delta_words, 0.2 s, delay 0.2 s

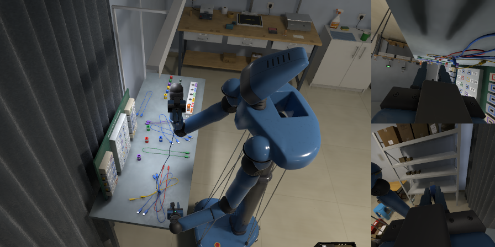R 2 972 983, 4 10 -99, -100 0 -4, 15. L 5 1615 863, -4 50 86, -100 0 -5, 32. Base. Camera 1686, 3 71 70, 100 -5 0

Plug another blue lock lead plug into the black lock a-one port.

R left 22 up 4 near 1 tipaway 1 cw 10 tipleft 2 close 15 B500500500
